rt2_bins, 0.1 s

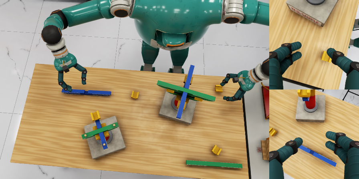R 421 -405 212, 50 29 -81, 50 -87 -1, 47, tips 0 -32 145, 12 31 147, -12 31 147. L 359 264 118, 11 -46 -88, -97 -24 0, 52, tips 0 35 146, 12 -34 146, -12 -34 146. Base. Camera 797 -114 1168, -36 -4 -93, -8 100 -1

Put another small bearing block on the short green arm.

0 128 128 128 128 128 128 160 128 128 128 128 128 128 128 128 128 118 129 122 129 128 115 150 128 128 128 128 128 128 128 128 128 128 128 128
